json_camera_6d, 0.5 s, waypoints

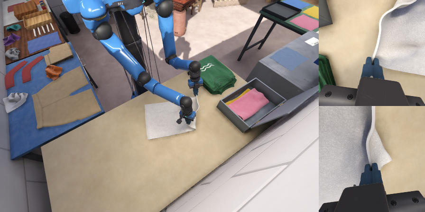R 206 111 1006, 23 59 78, 84 28 -46, 4. L 273 -94 1076, 20 72 66, -97 22 6, 3. Base. Camera 1792, -6 -52 -85
{"right": {"position": [0.206, 0.111, 1.006], "rotation": [0.484, -0.762, 0.430, 0.844, 0.276, -0.460], "gripper": 0.004}, "left": {"position": [0.273, -0.094, 1.076], "rotation": [0.101, 0.659, -0.745, -0.975, 0.216, 0.058], "gripper": 0.003}, "base": [0.000, 0.000, 0.000]}

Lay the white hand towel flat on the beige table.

{"right": {"position": [0.173, 0.092, 0.933], "rotation": [0.487, -0.759, 0.431, 0.763, 0.130, -0.633], "gripper": 0.006}, "left": {"position": [0.272, -0.093, 1.032], "rotation": [-0.357, 0.756, -0.549, -0.832, 0.009, 0.554], "gripper": 0.005}, "base": [0.000, 0.000, 0.000]}
